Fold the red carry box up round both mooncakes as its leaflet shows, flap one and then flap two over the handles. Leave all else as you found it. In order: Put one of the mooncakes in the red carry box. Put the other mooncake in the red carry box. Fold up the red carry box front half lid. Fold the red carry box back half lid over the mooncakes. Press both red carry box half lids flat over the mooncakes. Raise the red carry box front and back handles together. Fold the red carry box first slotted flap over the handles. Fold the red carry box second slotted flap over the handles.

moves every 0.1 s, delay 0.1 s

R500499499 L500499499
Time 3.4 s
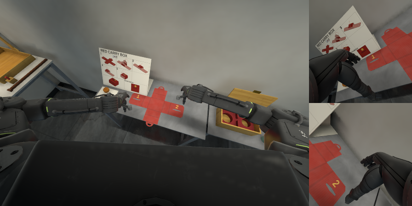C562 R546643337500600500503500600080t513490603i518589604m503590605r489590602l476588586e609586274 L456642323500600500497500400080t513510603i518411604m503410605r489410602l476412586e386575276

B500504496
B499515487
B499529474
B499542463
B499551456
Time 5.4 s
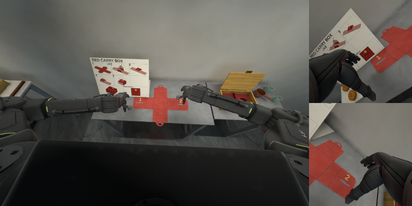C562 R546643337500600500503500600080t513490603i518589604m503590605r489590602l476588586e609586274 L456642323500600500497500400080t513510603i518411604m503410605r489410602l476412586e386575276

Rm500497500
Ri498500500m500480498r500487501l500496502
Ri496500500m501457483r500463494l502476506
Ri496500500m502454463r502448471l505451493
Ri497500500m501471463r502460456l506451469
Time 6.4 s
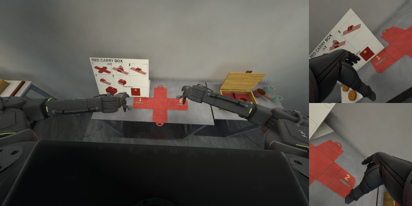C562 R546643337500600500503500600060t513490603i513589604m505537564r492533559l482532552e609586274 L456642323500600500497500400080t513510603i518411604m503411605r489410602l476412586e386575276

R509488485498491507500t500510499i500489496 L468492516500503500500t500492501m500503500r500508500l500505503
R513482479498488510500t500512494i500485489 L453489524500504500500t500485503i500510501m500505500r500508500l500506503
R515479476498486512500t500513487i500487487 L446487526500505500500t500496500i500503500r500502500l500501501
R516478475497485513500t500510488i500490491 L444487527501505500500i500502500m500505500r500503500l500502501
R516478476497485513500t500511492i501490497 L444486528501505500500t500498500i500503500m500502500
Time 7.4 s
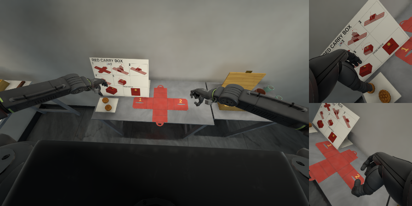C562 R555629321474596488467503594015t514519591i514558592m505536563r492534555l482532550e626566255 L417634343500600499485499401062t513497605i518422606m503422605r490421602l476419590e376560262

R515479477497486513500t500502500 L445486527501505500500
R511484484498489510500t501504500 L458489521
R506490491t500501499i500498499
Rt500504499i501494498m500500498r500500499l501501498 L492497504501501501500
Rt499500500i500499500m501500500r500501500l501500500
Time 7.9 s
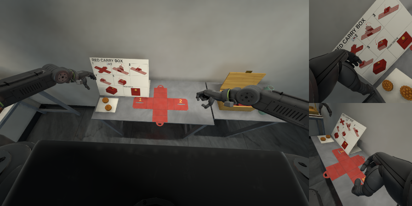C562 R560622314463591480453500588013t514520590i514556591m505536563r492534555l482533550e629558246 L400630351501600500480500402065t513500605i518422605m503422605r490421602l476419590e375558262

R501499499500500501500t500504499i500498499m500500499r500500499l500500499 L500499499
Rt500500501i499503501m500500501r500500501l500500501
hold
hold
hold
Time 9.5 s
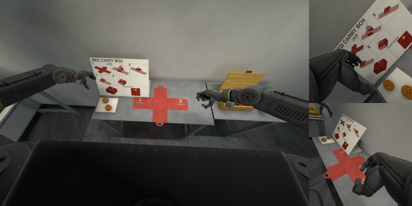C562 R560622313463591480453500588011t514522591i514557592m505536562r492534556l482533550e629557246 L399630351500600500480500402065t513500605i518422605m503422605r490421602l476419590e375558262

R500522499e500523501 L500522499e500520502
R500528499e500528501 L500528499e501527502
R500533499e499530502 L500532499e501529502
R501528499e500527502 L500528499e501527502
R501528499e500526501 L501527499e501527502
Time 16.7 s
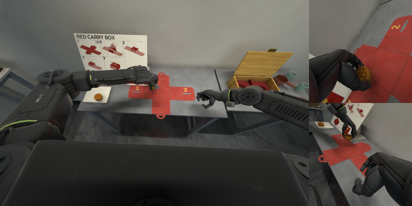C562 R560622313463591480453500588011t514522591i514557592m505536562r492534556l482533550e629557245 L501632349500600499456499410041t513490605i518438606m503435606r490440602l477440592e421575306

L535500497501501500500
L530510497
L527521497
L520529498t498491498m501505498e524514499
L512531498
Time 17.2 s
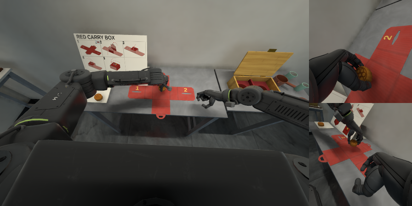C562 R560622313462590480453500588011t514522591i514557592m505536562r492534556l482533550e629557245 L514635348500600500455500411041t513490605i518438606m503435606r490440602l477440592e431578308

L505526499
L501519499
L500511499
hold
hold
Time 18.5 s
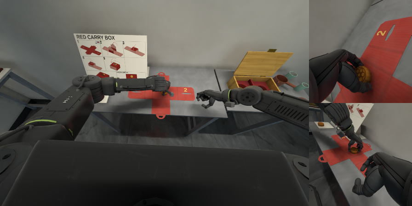C562 R560622313462590480453500588011t514522591i514557592m505536562r492534556l482533550e629557245 L518646348500600500455500411046t513493604i518435606m504433605r490438602l477438592e436583306

L499499499t500509500i500486500m500489500r500486500l500484498
Lt500505500r500487500
hold
Ll500497499
hold
L499494499
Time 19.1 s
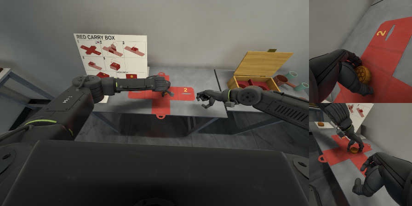C562 R560622313462590480453500588011t514522591i514557592m505536562r492534556l482533550e629557245 L518645348500600500455500411066t513500604i518421606m504422605r490422603l477421590e436583306

L499485499
L496473499
L491462500
L484462500e481478506
L477473499
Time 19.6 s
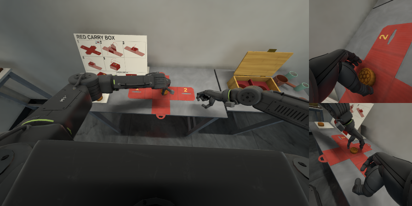C562 R560622313462590480453500588011t514522591i514557592m505536562r492534556l482533550e629557245 L517638348500600500455500411066t513500604i518421606m504422605r490421603l477420590e433580307

L471485499
L467493498
L463496497499499500500
L459498496499498500500
L454498495499497500500
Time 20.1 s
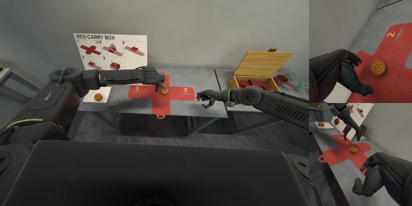C562 R560622313462590480453500588011t514522591i514557592m505536562r492534556l482533550e629557245 L505631348500600500455500411066t513500604i518421606m504422605r490421603l477420590e422575306

L451498495500497500500e460492483
L447498494500497500500e458491479
L443498494500496500500e457488476
L439499493500496501500
L436499492500495501500
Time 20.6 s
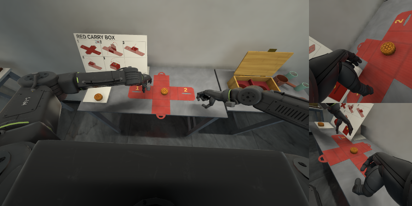C562 R560622313462590480453500588011t514522591i514557592m505536562r492534556l482533550e629557245 L485630346501600500459500409066t513500604i518421606m504422605r490421603l477420590e405572298

L433499491499495500500
L432499490499495500500
L432499490500495500500
L432500490500494500500
L432500490500494500500
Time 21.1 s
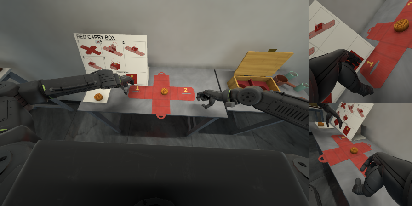C562 R560622313462590480453500588011t514522591i514557592m505536562r492534556l482533550e629557245 L458630342500600500466500406066t513500604i518421606m504422605r490421603l477420590e387567282

L432499491500494500500
L432499490500494501500
L431499490500494501500
L431500490499494501500
L432499490500494500500
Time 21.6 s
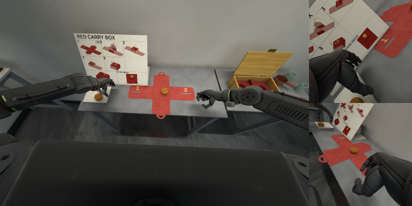C562 R560622313462590480453500588011t514522591i514557592m505536562r492534556l482533550e629557246 L429630338500600500474500403066t513500604i518421606m504422605r490421603l477420590e376559263

L444499491
L465499494500497500500
hold
hold
hold
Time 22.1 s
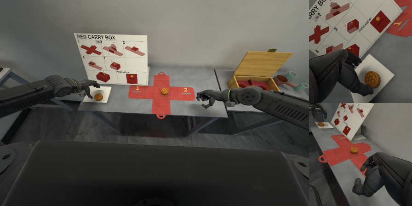C562 R560622314463591480453500588011t514522591i514557592m505536562r492534556l482533550e629557246 L409630335501600500480500402066t513500604i518421606m504422605r490421603l477420590e373555252

hold
L499513499
L499526500
L499533500
L499531500
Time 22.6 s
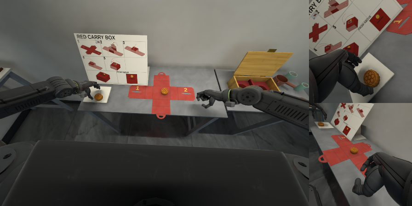C562 R560622314463591480453500588011t514522591i514557592m505536562r492534556l482533550e629557246 L409633335500600500480500402066t513500604i518421606m504422605r490421603l477420590e373556253

L499524499
L500518498e503504510
L500510499e502501507
hold
hold
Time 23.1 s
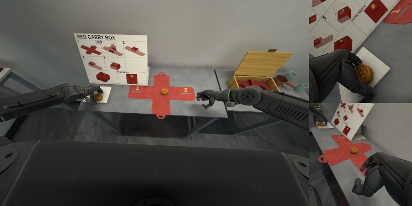C562 R560622313463591480453500588011t514522591i514557592m505536562r492534556l482533550e629557246 L409644335500600500480500402066t513500604i518421606m504422605r490421603l477420590e374559257

hold
hold
Lt500493500i500504499m500506500r500504500l500511502
Lt500487500i500510499m500511500r500510500l500517502
Lt500486500i500511500m500512500r500511500l500515501
Lt500488500i500513500m499512500r500511499l500505500
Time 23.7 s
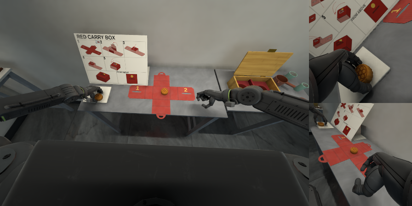C562 R560622313463591480453500588011t514522591i514557592m505536562r492534556l482533550e629557246 L409644335500600500480500402046t513490604i518430605m504431605r490430603l477435592e374559258

Lt500497500i500502500m499500500r500506499l500499500
Lt500493500i500501500m500500499r500503500
L500497499t500491499i500501500
L500491499t500491499i499505500m501504500r500501500l500501500
L500482499i499506500m500505500r500502500l500502500
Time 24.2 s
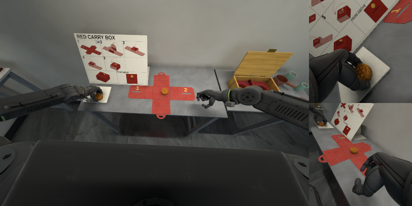C562 R560622313463591480453500588011t514522591i514557592m505536562r492534556l482533550e629557246 L409643335500600500480500402042t512487604i518432605m503431605r490436602l477435592e374558257

L500471499i499507499m500506499r500502500
L500470499i500506499m500505499r500502500
L501478499t501492499
hold
hold
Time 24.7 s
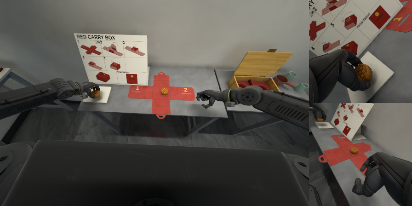C562 R560622313463591480453500588011t514522591i514557592m505536562r492534556l482533550e629557246 L409634335500600500480500402042t513488604i518433605m503433605r490438602l477436592e373555254

hold
hold
L523499503500502500500
L546498507500505500500
L564496510500507500500
L569496510500507500500
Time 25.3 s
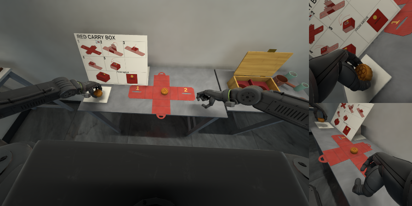C562 R560622314463591480453500588011t514522591i514557592m505536562r492534556l482533550e629557246 L415634337500600499478500402042t513488604i518433605m503433605r490439602l477436592e374557257

L570496510500506500500
L570496510501506500500t499491499i500504500m500503500
L570496509501507500500e526516545
L570496509501507499500e530516545
L570497509500507499500e535515546
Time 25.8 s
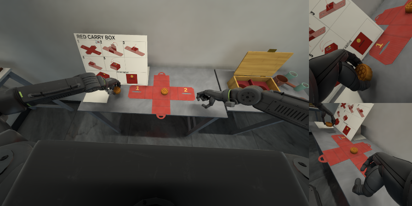C562 R560622313463591480453500588011t514522591i514557592m505536562r492534556l482533550e629557246 L443633341500600500469499405042t512487604i518433605m503432606r490439602l477436592e381564274

L570497509500506499500e538515544
L567497508500506500500e541514542
L564497507501505500500e542512538
L560498506501505500500
L556498505501504500500
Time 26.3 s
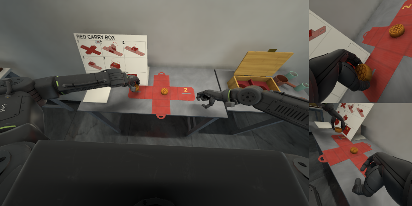C562 R560622313463591480453500588011t514522591i514557592m505536562r492534556l482533550e629557245 L472632346500600499460499408042t512487604i518433605m503432606r490439602l477436592e396570292

L551499504501504499500t502491499m501504499
L546499503500503499500
L540499502
L535500501
L530510500501501500500e529508511
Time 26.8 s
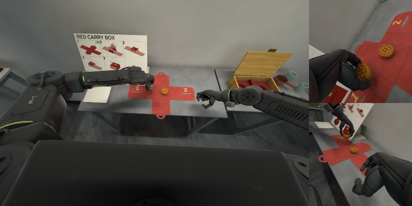C562 R560622313463591480453500588011t514522591i514557592m505536562r492534556l482533550e629557245 L493632348500600499456499410042t513487604i518433605m504432605r490439602l477436592e412574302

L527521499e527512507
L519529499
L512531499
L505526498
L501519498
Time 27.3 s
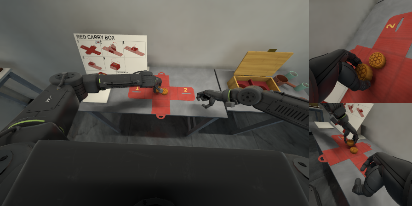C562 R560622313462590480453500588011t514522591i514557592m505536562r492534556l482533550e629557245 L504640349500600500455500411042t513487604i518433605m504432605r490439602l477436592e422579305

L499511499
hold
L499501499
hold
hold
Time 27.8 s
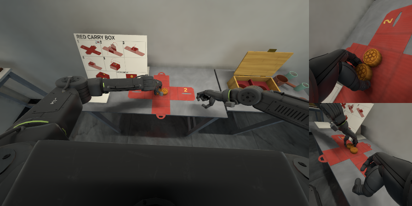C562 R560622313462590480453500588011t514522591i514557592m505536562r492534556l482533550e629557245 L504645348500600500455500411042t513487604i518433605m504432605r490439602l477436592e424582304

hold
hold
L498499500
hold
hold
L499499499t499491499
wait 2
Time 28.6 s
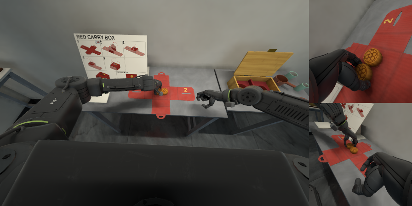C562 R560622313462590480453500588011t514522591i514557592m505536562r492534556l482533550e629557245 L504645349500600500455500411042t513487604i518433605m504432605r490439602l477436592e423582304

Lt500496500i500503500m500502500
Lt501500500i500500501m500501500
Lt501501500i500499500m500499500r500499500l500499500
Lt501501500i500498500m500498500r500498500l500498500
Lt500502500i500497500m500497500r500497500l500497500
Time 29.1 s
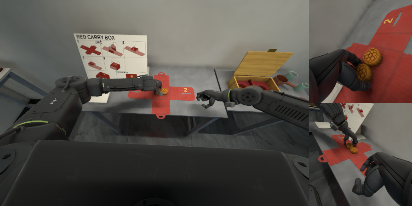C562 R560622313462590480453500588011t514522591i514557592m505536562r492534556l482533550e629557245 L504645349500600500455500411044t513489604i518432606m504432606r490438602l477436592e423582304

Lt500503500i500497500m500497500r500496500l500496500
Lt500508500i500492500m500492500r500487500l500488499
Lt500510500i500492500m500492500r500486500l500487498
Lr500489500
Lt500504500
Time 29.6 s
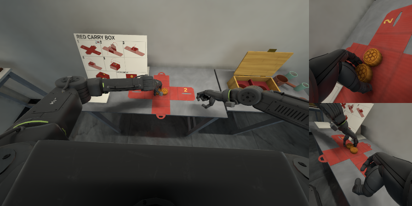C562 R560622313462590480453500588011t514522591i514557592m505536562r492534556l482533550e629557245 L504645349500600500455500411060t513496605i518424606m504424606r490426602l476424591e423582304

L499495499
L499486499
R498500499 L496474499
R497500499500501499500 L491463500e488479505
R493502498500502498500 L484463499
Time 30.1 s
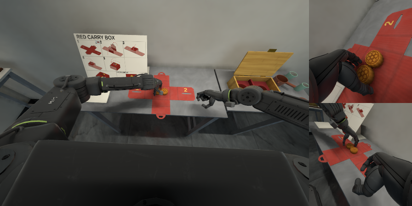C562 R560622313462590480453500588011t514522591i514557592m505536562r492534556l482533550e629557245 L504642348500600500455500411066t513500605i518422606m504421606r490421602l476420590e422580304

R487504496501503497500 L477473494500501500500
R479507494501505495500 L470486485501504499500
R470511492502508492500 L466494475502507497500
R461514490502510490500 L463500463503510496500
R454516490503513489500 L462502454505513495500
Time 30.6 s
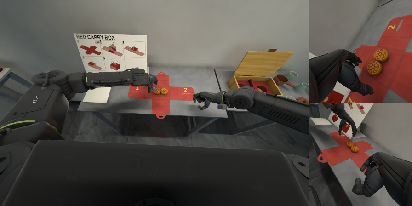C562 R554625312467593482458502591011t514522591i514557592m505536562r492534556l482533550e628560248 L495632345501600502452502412066t513500605i518422606m504421606r490421602l476420590e411574301

R451516490504514489500 L462504447505516494500e447494458
R449516491505515489500e472551539 L464505443506518493500
R449516491505515489500 L466507441506518493500
R450517490504515488500 L468508440506518493500
R455515491503513490500e453547541 L472507447505516494500
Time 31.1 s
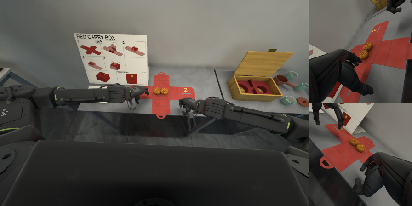C562 R535633308479597491476504597011t514522591i514557592m505536562r492534556l482533550e620578261 L480633324511599509435514426066t513500605i518422606m504421606r490421602l476420590e390573283

R466511492502510492500e461522543 L479506459504513496500
R469506493501506496500e466489558 L486504470502510497500
R473505492500504498500e461450581 L490504477502507498500
R484506495501504496500e450422591 L491504480501506498500
R492507498501505494500e437417582 L491503480502506497500
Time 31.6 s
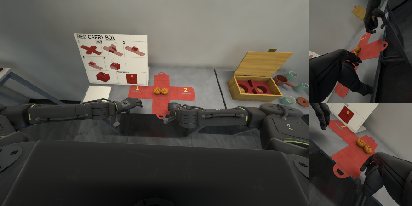C562 R519637304487599496490502599011t514522591i514557592m505536562r492534556l482533550e603584283 L472635308519597513424522440066t513500605i518422606m504421606r490421602l476420590e380569268

R494508499501506492500e419418569 L489503476502507497500
R483510497501508490500e387426557 L484505465504510496500
R475511496501510489500 L481507459505512495500
R479508497502508491500e403463520 L484506466503510496500
R488504497501505495500e444479506
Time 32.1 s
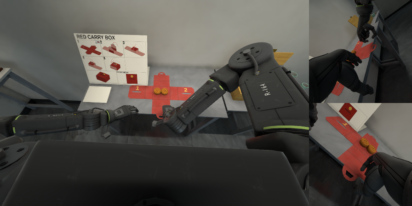C562 R512642303496600499499501600011t514522591i514557592m505536562r492534556l482533550e567554311 L467637296525596515418529450066t513500605i518422606m504421606r490421602l476420590e375566257

L499501492500503500500
hold
hold
L500500499i499500499l501501501
Lt506497501i500496499
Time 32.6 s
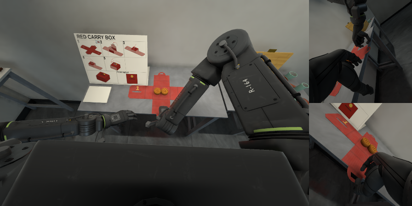C562 R510643303500600500503500600011t514522591i514557592m505536562r492534556l482533550e553549312 L465638292527595514416531455066t513500605i518422606m504421606r490421602l476420590e374564253

Lt529480499i501487496m499490500r500496500l501500500
Lt546458488i503472488m499473496r499487498l497494497
Lt540439471i504468483m500463489r497468489l494486493
Lt511434461i503475483m500463481r496465482l491479485
Lt490452469i502486488r497475484l492480483
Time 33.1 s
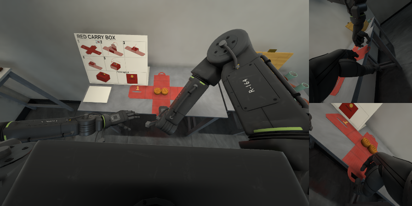C562 R510643303500600500503500600011t514522591i514557592m505536562r492534556l482533550e553549312 L465638292527595514416531455055t559463594i521395595m503395602r488405600l475417588e375564253

Lr498489490l495488488
Lt488490495i500496496m500496496r499495495
Lt494496498
R511497508500497502500 L512502508499498502500
R527494520499493506500 L529507522496496506500
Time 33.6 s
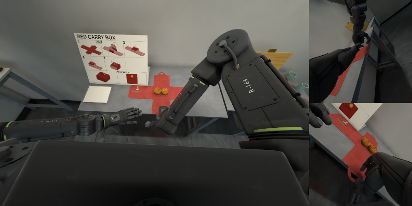C562 R510643303500600500503500600011t514522591i514557592m505536562r492534556l482533550e553549312 L465638292527595514416531455025t548414563i522379582m503371586r485379582l467399575e375564253

R541492532499489509500e596496483 L545511534494495511500
R549492538499487511500e617504468 L553514540493495514500
R550493541500486512500e613508456 L553515538493496513500l499498497
R546494542500486511500e591504452 L548517534495497511500
R535495538500487510500e565504458 L537517525497497507500
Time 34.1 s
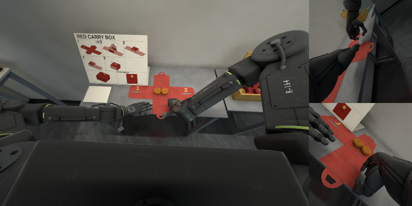C563 R523641315489599497489501599011t514522591i514557592m505536562r492534556l482533550e586547305 L480643304514599507416516448025t547413563i522379582m503371585r485378582l467399575e386575276

R524498533500489508500e542507469 L526518517
R515501527500491507500e525509480 L517517511
R509504524500492506500e514511488 L511516507e511510506
R506507520500494504500e507512494 L508513505e512507505
R503508517500495503500e501511498 L506510502e509504504
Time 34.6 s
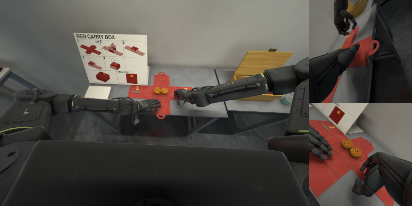C562 R533640329478597494473500596011t514522591i514557592m505536562r492534556l482533550e604549293 L491650313508600504417509445025t547413563i522379582m503371585r485378582l467399575e399581288

R501507512e499509500 L503506499e505504502
R500504506 L501503495e502504499
R500501502500500501500 L500500489e499504496
L500499484e498505494
L499500478
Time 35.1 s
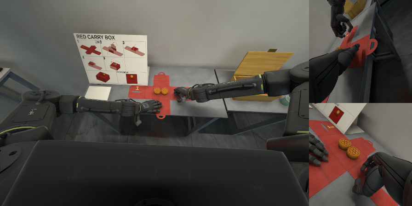C563 R534643334476597492469500595011t514522591i514557592m505536562r492534556l482533550e605553292 L493653312508600505417509445025t547413563i522379582m503371585r485378582l467399575e401583288

L499500475
L498500478
L499499486
hold
hold
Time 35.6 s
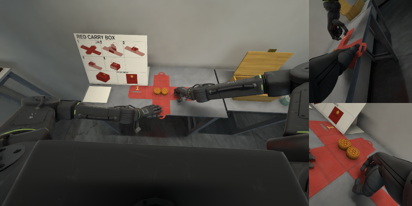C562 R534643334475597492469500595011t514522591i514557592m505536562r492534556l482533550e605553292 L493654304508600505417509445025t547413563i522379582m503371585r485378582l467399575e399586285

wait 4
L500500499
hold
hold
L500500499
L500501499
L500503499
L500503499
hold
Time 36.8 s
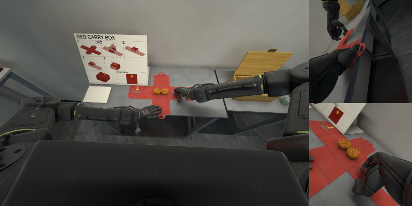C562 R534643334476597492469500595011t514522591i514557592m505536562r492534556l482533550e605553292 L493654304508600505417509445025t547413563i522379582m503371585r485378582l467399575e399587284

L500501496
L500501493m501501501
L499500489
L499500486m501502502
L499500482m501502503
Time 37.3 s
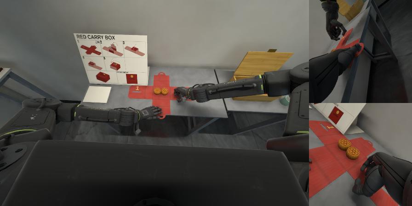C562 R534643334475597492469500595011t514522591i514557592m505536562r492534556l482533550e605553292 L493655302508600505417509445025t547413563i522379582m503370584r485378582l467399575e399588283

L499500481
L499500485m501503503
hold
hold
hold
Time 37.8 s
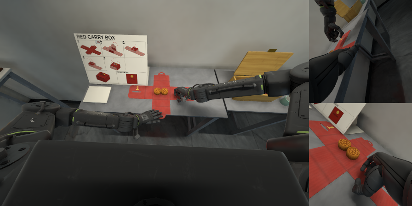C562 R534643334475597492469500595011t514522591i514557592m505536562r492534556l482533550e605553292 L492655296508600505417510445025t547413563i522379582m503371585r485378582l467399575e398590280

L500500499m501503503
hold
L500497502m501503504
L500491509m501503504
L501489521m501503504
L502492536m500501501
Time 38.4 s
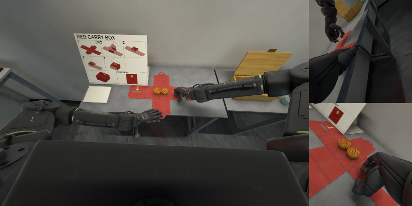C562 R534643334476597492469500595011t514522591i514557592m505536562r492534556l482533550e605553292 L492653298508600505417509445024t547413563i522379582m504373588r485378582l467399574e398589281

L502497542m499498498e509483523
L502501538e510486520
L501505527500500500500m499498498e509493514
L501511516
L500512508
